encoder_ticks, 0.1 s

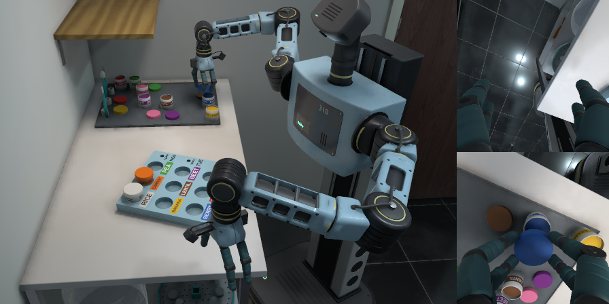R joints 67 136 -76 112 -76 81 67, 179 -593 914, 0 -1 -100, 0 100 -1, 38, tips 19 -26 131, 19 28 131, -19 29 131, -19 -28 131. L joints 88 44 -74 85 -93 104 -50, 532 237 949, 0 0 -100, 0 -100 0, 112, tips 19 66 131, 19 -66 131, -19 -66 131, -19 66 131. Torso joints 610. Base. Camera 835 772 1676, -40 -71 -58, -88 48 2
2813,3591,1179,3319,1179,2975,2810,38,19,-26,131,19,28,131,-19,29,131,-19,-28,131,3048,2546,1203,3010,990,3233,1481,112,19,66,131,19,-66,131,-19,-66,131,-19,66,131,610,0,0,2048

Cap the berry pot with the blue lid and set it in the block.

2829,3626,1166,3348,1179,2980,2801,24,19,-18,129,19,12,127,-19,13,127,-19,-12,127,3048,2545,1202,3008,990,3232,1480,112,19,66,131,19,-66,131,-19,-66,131,-19,66,131,610,0,0,2048
